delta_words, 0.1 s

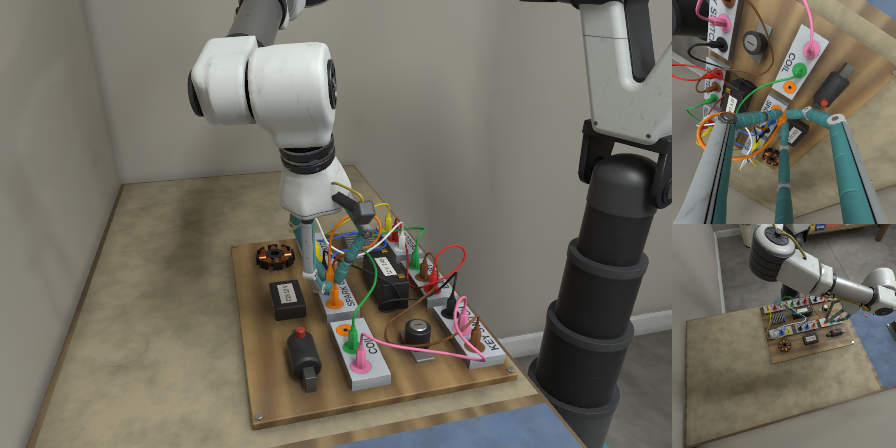R -8 374 589, 10 95 30, -97 17 -20, 7, tips 0 -9 199, 7 5 199, -10 6 199. Base. Camera 474, 0 44 90, 100 0 0

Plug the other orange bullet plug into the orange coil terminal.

R right 16 down 20 near 5 tipaway 1 ccw 1 close 2t499513495i483491493m518487491 B500500500
